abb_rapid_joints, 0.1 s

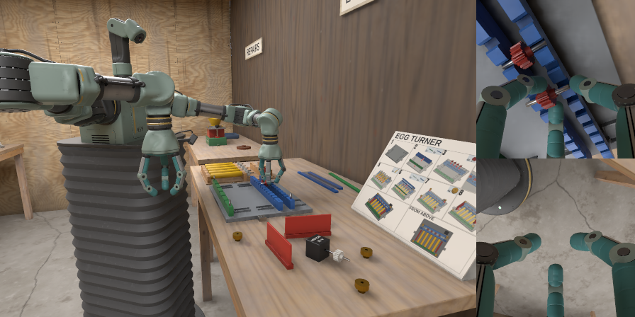R joints 109 67 -106 136 -116 104 -81, 340 -297 164, 0 0 -100, 43 -90 0, 37, tips 0 -26 146, 23 13 147, -23 13 147. L joints 75 36 -81 96 -138 111 53, 516 190 56, 0 0 -100, 86 51 0, 27, tips 0 26 146, 18 -9 148, -17 -9 147. Torso joints 410. Base. Camera 728 -919 387, -29 93 -21, 96 29 -2
T_ROB_R: MoveAbsJ [109.4,66.7,-106.0,135.7,-116.3,104.2,-80.6], vmax, fine, tool0;
T_ROB_R: g_MoveTo 36.6;
T_ROB_R: Set_thumb [0.0,-26.3,146.4];
T_ROB_R: Set_index [22.7,13.1,146.9];
T_ROB_R: Set_middle [-23.0,13.1,147.0];
T_ROB_L: MoveAbsJ [75.3,36.4,-81.1,95.6,-138.1,111.4,52.8], vmax, fine, tool0;
T_ROB_L: g_MoveTo 27.1;
T_ROB_L: Set_thumb [0.0,25.7,146.5];
T_ROB_L: Set_index [17.5,-8.9,147.5];
T_ROB_L: Set_middle [-17.0,-9.3,146.5];
Set_torso [409.5];
Set_base [0.0,0.0,0.0];

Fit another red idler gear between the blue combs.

T_ROB_R: g_MoveTo 36.4;
T_ROB_R: Set_index [22.5,12.8,146.8];
T_ROB_R: Set_middle [-22.8,13.0,147.0];
T_ROB_L: MoveAbsJ [74.6,36.3,-81.1,95.3,-138.4,110.8,53.0], vmax, fine, tool0;
T_ROB_L: g_MoveTo 12.7;
T_ROB_L: Set_thumb [0.0,25.8,146.5];
T_ROB_L: Set_index [9.1,-7.4,144.6];
T_ROB_L: Set_middle [-8.2,-8.4,143.4];
